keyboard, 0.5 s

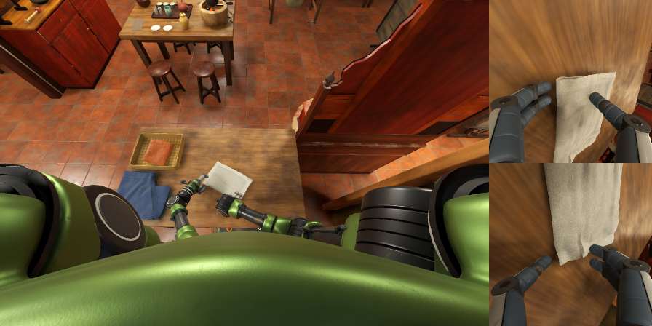R -48 971 193, 28 82 50, 41 -58 71, 57, tips 0 -38 146, 12 37 147, -12 36 147. L -247 971 304, 28 82 50, 40 -57 72, 58, tips 0 38 145, 12 -37 147, -12 -37 146. Base. Head 0 66. Camera 1810, 0 91 41, 100 0 0

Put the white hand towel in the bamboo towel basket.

R> a4 r2 s9 x1 L> a5 r2 s8 x1 index 0 1 0
